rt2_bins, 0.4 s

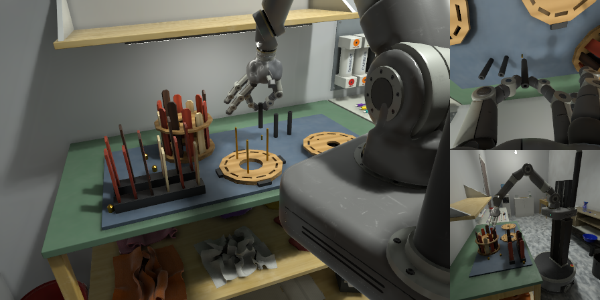R 679 -227 150, 27 -10 -96, 47 88 4, 9, tips 0 -18 176, 30 110 169, 0 15 178, -30 111 168. Base. Camera -137 426 521, 76 -46 -46, -55 -84 -6

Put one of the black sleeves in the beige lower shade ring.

0 105 170 180 129 129 162 255 128 128 128 128 122 132 128 128 128 128 120 133 128 128 128
